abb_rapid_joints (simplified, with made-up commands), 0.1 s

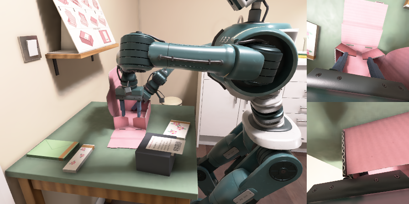R joints 74 40 -99 110 30 -63 80, 520 -119 806, 64 10 -76, -15 99 0, 9. L joints 98 19 -111 90 98 -72 -18, 472 55 852, 1 -1 -100, 100 7 1, 59. Torso joints 337. Base. Camera 186 785 1217, 23 -90 -37, -97 -24 -2
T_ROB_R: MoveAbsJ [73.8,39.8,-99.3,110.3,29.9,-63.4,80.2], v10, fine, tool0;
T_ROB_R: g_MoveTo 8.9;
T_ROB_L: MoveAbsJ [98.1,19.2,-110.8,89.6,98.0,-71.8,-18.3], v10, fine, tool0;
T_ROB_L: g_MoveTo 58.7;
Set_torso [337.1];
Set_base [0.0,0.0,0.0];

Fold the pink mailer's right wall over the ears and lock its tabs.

T_ROB_R: MoveAbsJ [71.2,39.5,-100.3,108.1,25.5,-60.5,81.8], v150, fine, tool0;
T_ROB_R: g_MoveTo 6.3;
T_ROB_L: MoveAbsJ [97.5,19.0,-111.0,88.9,98.1,-71.7,-19.0], v60, fine, tool0;
T_ROB_L: g_MoveTo 58.9;
Set_torso [335.4];
Set_base [0.0,0.1,0.0];
